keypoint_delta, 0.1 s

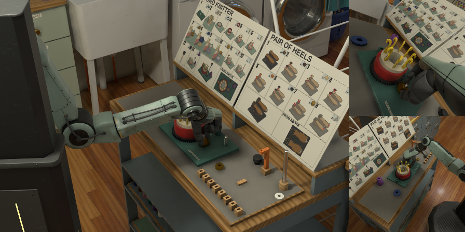R 47 1144 1545, 0 100 4, 51 -3 86, 13, tips 19 34 149, 20 79 150, 8 53 88, -14 49 79. Base. Camera 1202, -3 56 83, 100 5 0

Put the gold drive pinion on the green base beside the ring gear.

R500500500497500497502499504t501498500i500500500m500500502r500500500 B500500500
